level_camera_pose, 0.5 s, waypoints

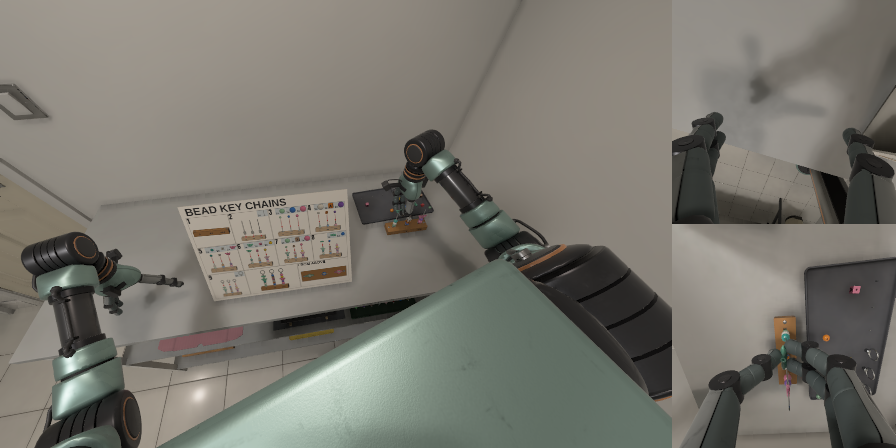R 211 566 462, 0 100 0, -16 0 99, 2, tips 0 -10 146, 12 9 147, -12 9 147. L -512 610 198, 0 100 0, 90 0 44, 126, tips 0 75 145, 12 -74 147, -12 -74 147. Base. Camera 1486, 0 81 58, 100 0 0
R553641366500600500484500599002t500500500i500500500m500500500 L372652300500600500590500544126t500500500i500500500m500500500 B500500500

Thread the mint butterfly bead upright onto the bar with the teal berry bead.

R554640368500600500484500599000t500505498i500496498m500496499
